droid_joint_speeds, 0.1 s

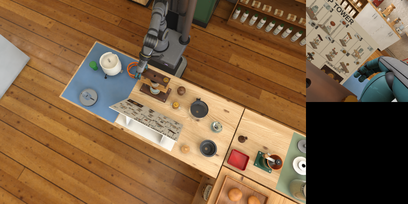R joints 3 -3 19 80 -15 70 27, 465 94 273, 0 0 -100, 99 -16 0, 63, tips 9 -3 104, 17 72 106, 3 73 105. Torso joints 374. Base. Camera 849 397 1346, -23 -15 -96, -46 89 -3

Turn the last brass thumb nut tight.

[0.08, 0.07, -0.09, -0.07, 0.22, -0.09, -0.41, 0.42, 0.006, 0.013, -0.002, 0.000, 0.000, 0.000, 0.000, 0.000, 0.000, 0.000, 0.000, 0.000, 0.00]
